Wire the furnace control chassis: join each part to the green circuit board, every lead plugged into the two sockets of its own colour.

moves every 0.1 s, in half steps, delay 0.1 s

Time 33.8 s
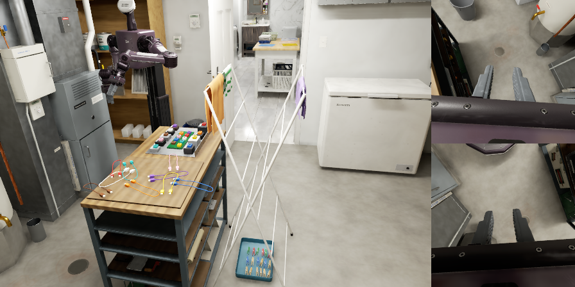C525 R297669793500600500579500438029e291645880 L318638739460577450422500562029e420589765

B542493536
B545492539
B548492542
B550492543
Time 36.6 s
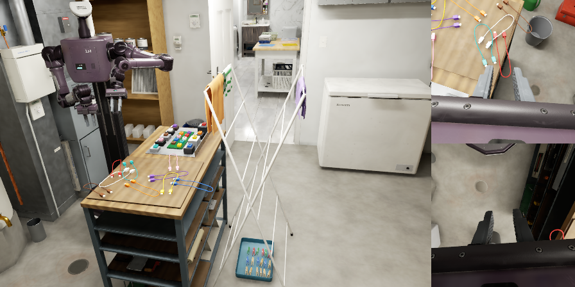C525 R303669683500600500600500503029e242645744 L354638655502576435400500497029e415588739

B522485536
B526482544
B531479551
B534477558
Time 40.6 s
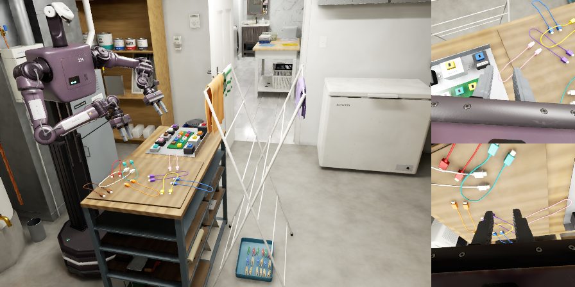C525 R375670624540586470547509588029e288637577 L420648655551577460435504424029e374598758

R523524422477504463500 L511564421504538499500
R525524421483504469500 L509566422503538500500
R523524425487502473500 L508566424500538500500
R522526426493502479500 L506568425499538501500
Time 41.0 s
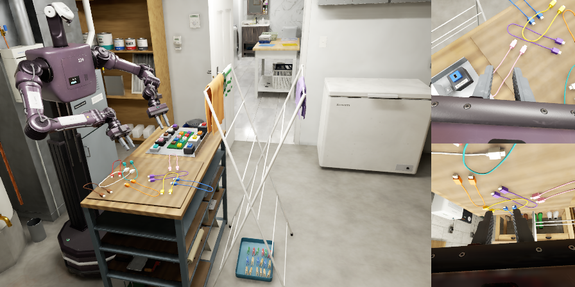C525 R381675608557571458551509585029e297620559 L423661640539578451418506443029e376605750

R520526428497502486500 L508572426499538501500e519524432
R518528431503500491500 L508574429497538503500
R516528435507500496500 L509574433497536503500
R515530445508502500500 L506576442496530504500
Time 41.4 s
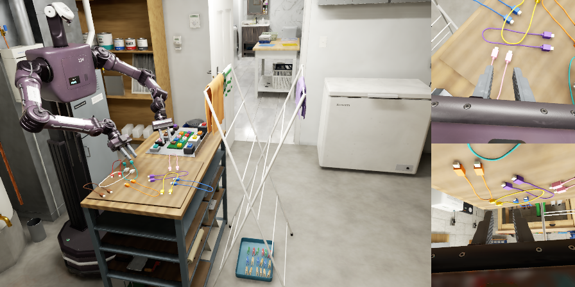C525 R387682591564565458553503585029e298608551 L426680623520577440404503472029e380612732

R509528456509500503500 L505574455496526504500
R504522470507500504500 L503564472497518503500
R500516486506500503500 L500546486
R497510497 L497524497500502500500
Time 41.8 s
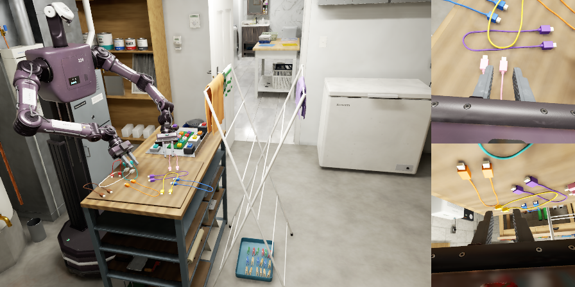C525 R390687584562569461553500585029e292611551 L428694615510576436401500485029e381616720

R497502500
hold
hold
L496516490
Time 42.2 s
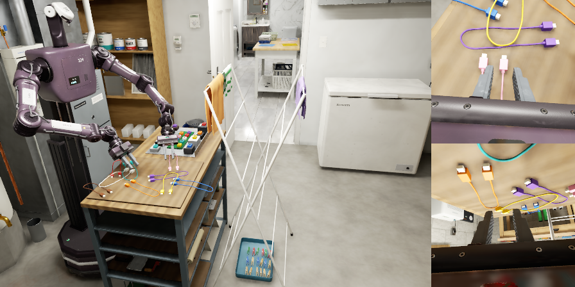C525 R390687584562569461553500585029e292612551 L428695616510576436401500485029e381616719

R496500499 L496534482
L496540479
L497536480
L497528483
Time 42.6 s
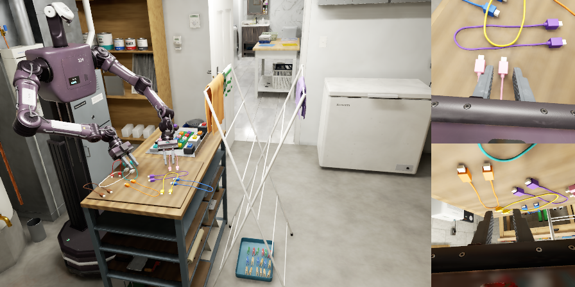C525 R390687584562569461553500585029e292611551 L428702612509577436401500485029e380618714

L497518489500500500471
L496508496
hold
hold
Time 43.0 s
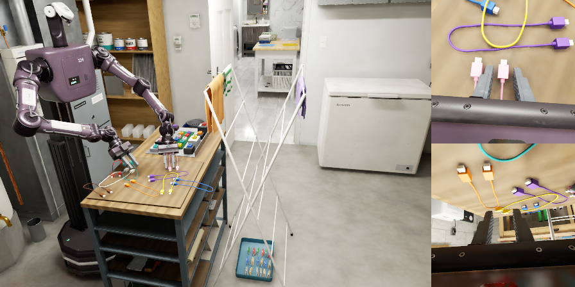C525 R390687584562569461553500585029e292611551 L428706610509576436401500485029e379619708

hold
hold
L497494500
L497476500
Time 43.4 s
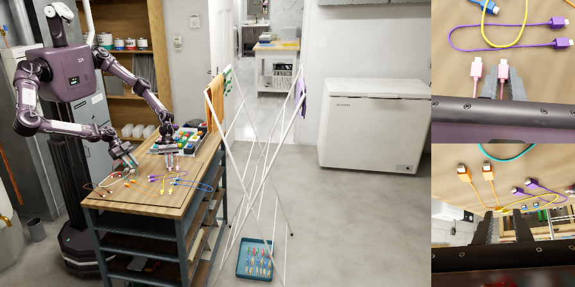C525 R390687584562569461553500585029e292611551 L428705610509577436401500485015e379619708

L496452499500498500500
L494426500501494499500
L494408500503488500500e519476530
L492406500504476501500e516478524
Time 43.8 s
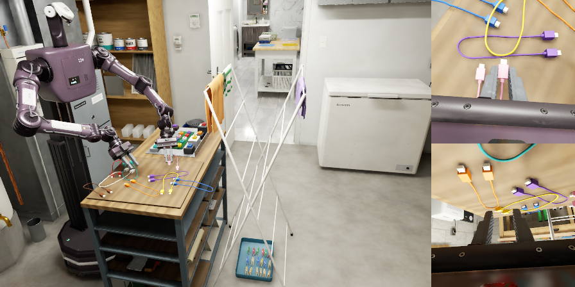C525 R390687584562569461553500585029e292611551 L428693610512577437402500482015e380617713

L490416499506464503500
L489442497504454501500
L489470497503448500500
L489494497501446499500
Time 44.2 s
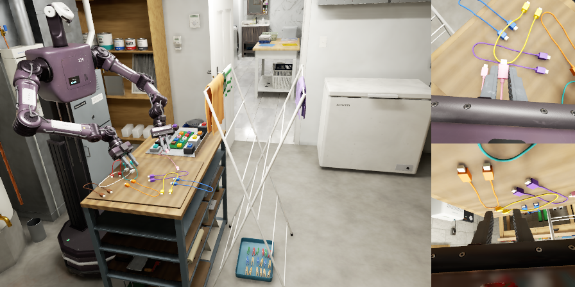C525 R389687584562569461553500585029e292611551 L427678610528579446411500454015e381615719

L490508499497448497500
L490520499496452496500e484520482
L490528499494462494500
L490540496
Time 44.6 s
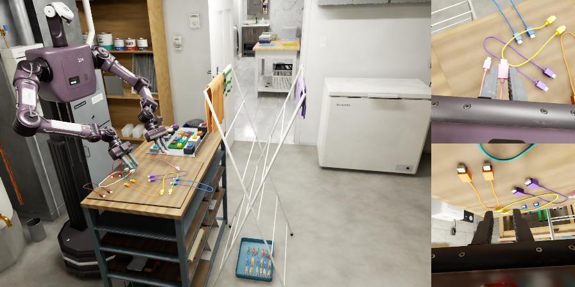C525 R390687584562569461553500585029e292611551 L425680609548577458435500424015e377620717

L490552493499502499500
L490560490500510500500
L487566490500512500500
L486564492500512500500
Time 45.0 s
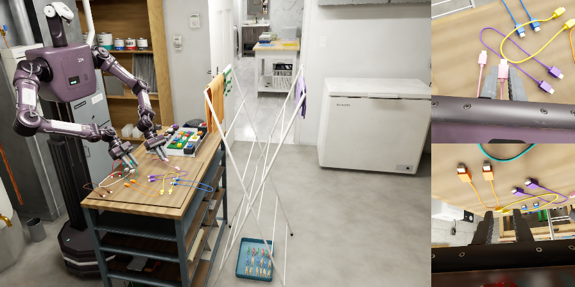C525 R390687584562569461553500585029e292611551 L423695607548577457434500425015e375623713

L490558493501508499500
L493546496500506500500e497504475
L494532500499504499527
L497514500
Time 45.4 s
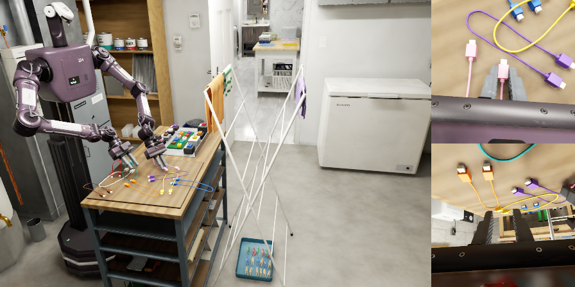C525 R390687584562569461553500585029e292611551 L422704606546577455430500428015e374624710

hold
hold
hold
L497500500
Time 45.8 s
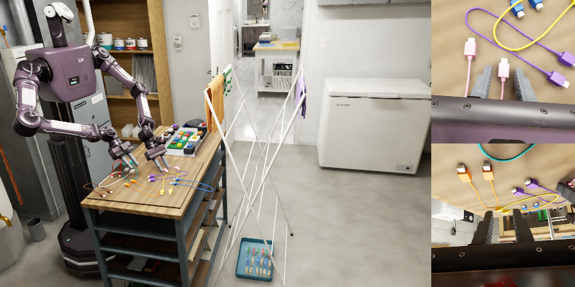C525 R390687584562569461553500585029e292612551 L422706606546576455430500429040e374625710

L499496501
L501478504
L509458511497500497500
L530452527493498493500
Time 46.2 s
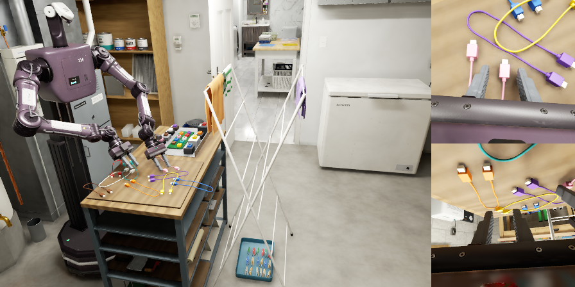C525 R390687584562569461553500585029e292612551 L423703607546576454430500429042e374624711

L544458541490500490487
L543472539490500490500
L533486529491500492500
L514494514
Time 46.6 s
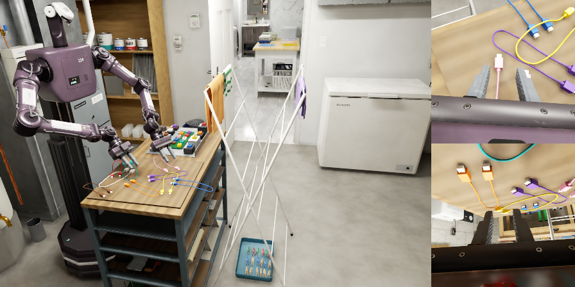C525 R390687585562569461553500585029e292612551 L432695616552569449430500428029e376621722

hold
L496498499
hold
hold
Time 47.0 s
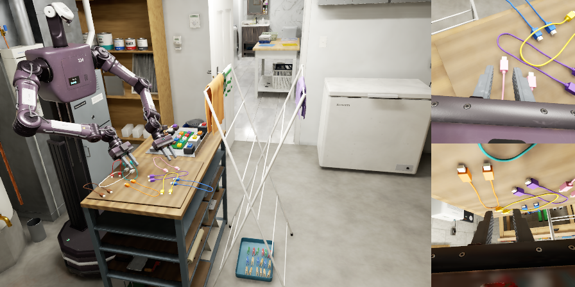C525 R390687584562569461553500585029e292612551 L433695616552568449430500428029e376621723

hold
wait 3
L503516489501496499500e501502470
L508532480500494497500e498508451
L512536476499494499500
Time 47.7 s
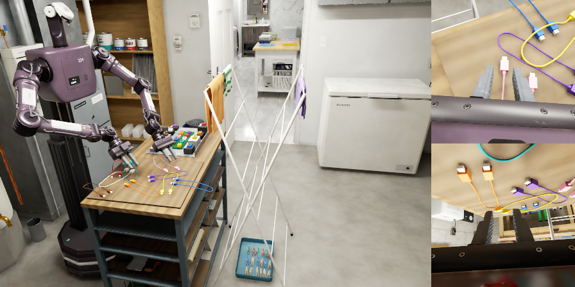C525 R389687584562569461553500585029e292612551 L434697615553568450432500427029e376621721

L514536480
L510530487
L506520491501500499471
L501508496
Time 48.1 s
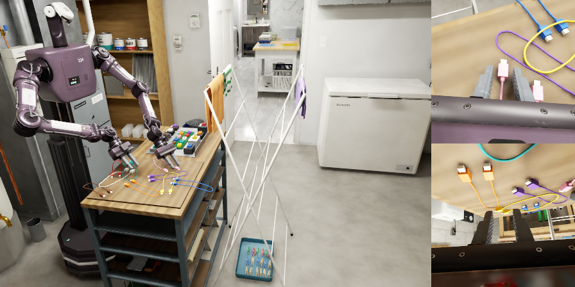C525 R390688584562569461553500585029e292611551 L437705611555568451433500426029e374624711

hold
hold
hold
hold
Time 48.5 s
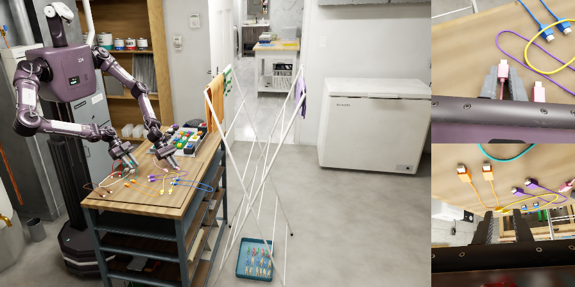C525 R390687584562569461553500585029e292611551 L437705611555568451433501426015e374624710

L497496500
R501500501 L496480504497500503500
R507500507 L494462511493500504500
R523498525499502499500 L492454531483500514500
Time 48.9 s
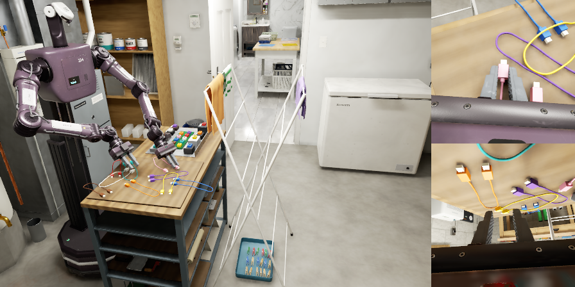C525 R391687585562569461553500585029e293612552 L437701612554568450433498426015e375623714

R541498541e553526540 L489452551471500524500
R554498553499502499500e563530553 L488464564465500530500
R559498560500504500500e564532563 L485476567464500531500
R557502562500504500500e562532572 L484486562464500531500
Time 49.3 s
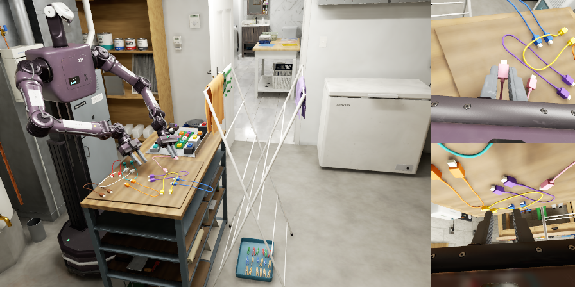C525 R400687595561568460555500584029e301616558 L435694623542564436436471429015e374621729

R556506560e560526576 L485492558468502530500
R552514559501502499500e559522577 L488494552472502529500
R546520553501502499500e555516576 L491496544476500524500
R531526536 L490498530485500516500
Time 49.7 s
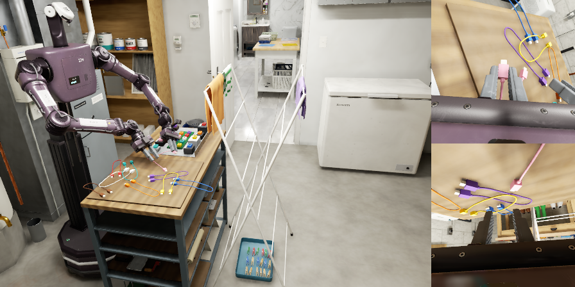C525 R414691610560568458557500582029e315621576 L432692636528554420447439441015e369619744

R514526520 L493498516492502509500
R501518504 L496498504
hold
hold
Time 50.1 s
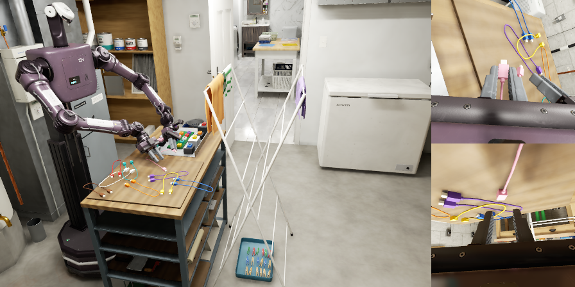C525 R416695612560568458557500582029e318622580 L432692638525551418449435444015e369619745

hold
R500504500501514501500
R503510500501526501500
R504518501501530501500
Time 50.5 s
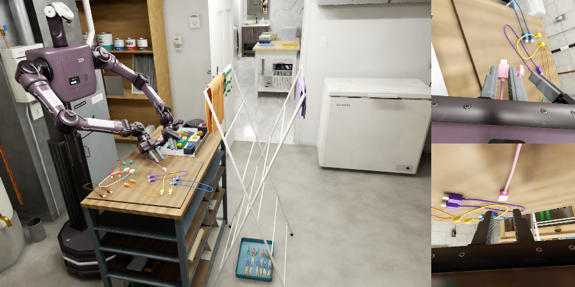C525 R417695612557569455563500578029e318623582 L432692638525551418449435444015e369619745

R507522496500532500500
R510530490499528499500
R508532486499520499500
R506526486499510499500
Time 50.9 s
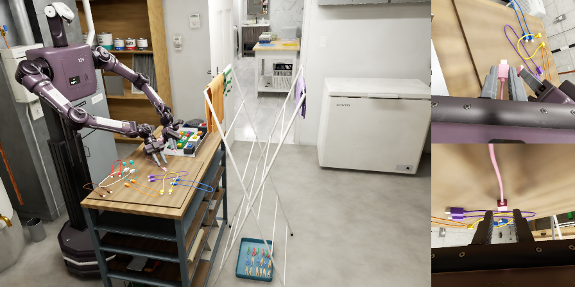C525 R420702611546568443578500563029e322625597 L432692638525551418449435444015e369619745

R503516489500504500471
R499506493
hold
hold
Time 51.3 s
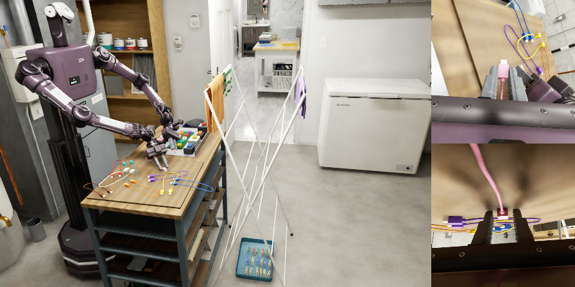C525 R421705609543568441580501560029e324624604 L432692638525551418449435444015e369619745

R494496497
hold
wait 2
L497496500
R494482500510496501500 L496486501503502503500
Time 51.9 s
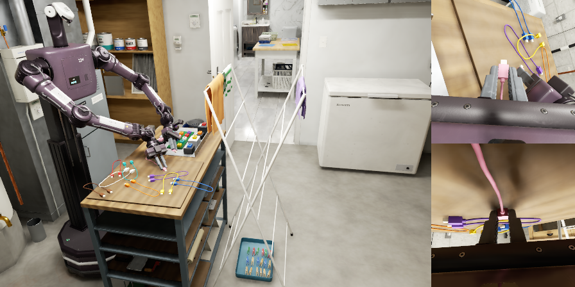C525 R421705609544568442580500560015e324624604 L432692638525551418449435444015e369619745

R493464501521492504500 L497472503506506506500
R492448500531484505500 L496460504510514504500
R489436503537472508500e456516440 L494454509516520501500
R487434504535460507500e451518452 L496454518517528494500
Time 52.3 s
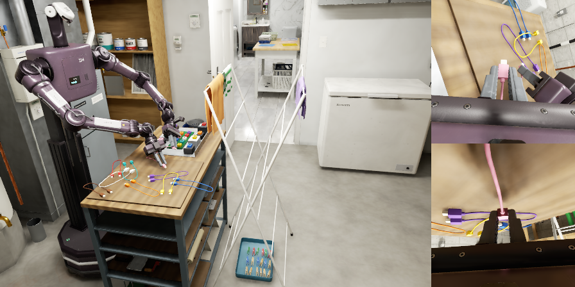C525 R420697610545579459574492567015e315628588 L432686639518557420447437444015e373613747

R486440509531452505500e456520474 L495460523517536486500
R483450511525446503500e467516485 L495468526514540480500
R480456514517440500500 L495474526512542476500
R479466516510438496500 L493480524510544473500
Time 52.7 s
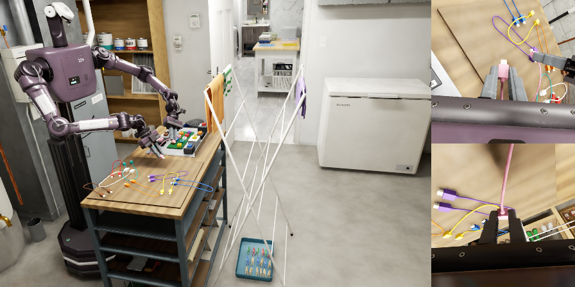C525 R418685611550586491550480584015e307631582 L431678644505564423429448452015e377606748

R482472516506440491500 L493482521507546470500e524468484
R482476516501440487500 L493484521504546467500e524470484
R480476517496440484500 L493486521501546467500
R480480517493442482500 L492490520501546467500
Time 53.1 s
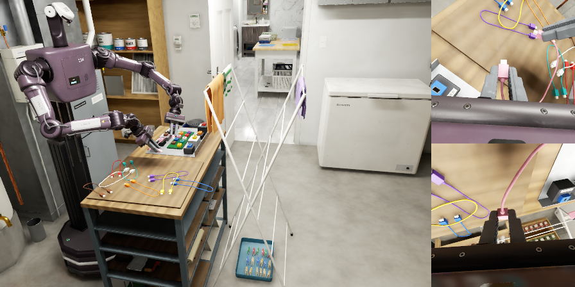C525 R414678615554582521500475597015e302629574 L431674649493569428406472482015e381597748

R482482519490444479500 L492490520500546466500
R483486517488446477500 L492492517498546467500
R483486514486446475500 L492492517495546468500
R483488514484448473500 L492492514494548466500
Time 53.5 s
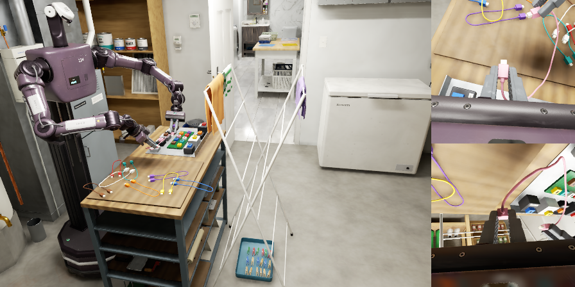C525 R410675619554575538456487589015e299626568 L429672653486571431401497517015e383593747

R483488517483450472500 L492494517494546466500
R483488517480450469500 L492494514493546468500
R483490517478450468500 L492494514491546466500
R483492517478452468500 L492494511490546465500
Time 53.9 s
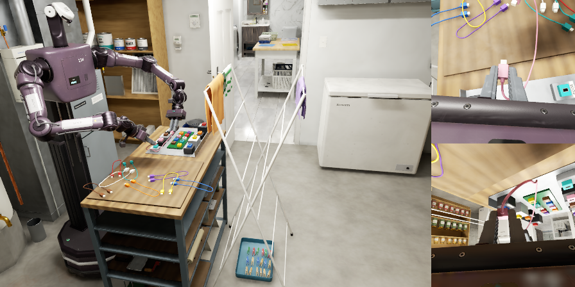C525 R408672623553570547428508569015e298624564 L429671657481572433413519546015e384590747

R485492516478454468500 L492496511490544465500
R483492517477454466500 L492496511488544466500
R485492516476454468500 L492496511488544466500
R486494517474456466500 L490496510488544466500
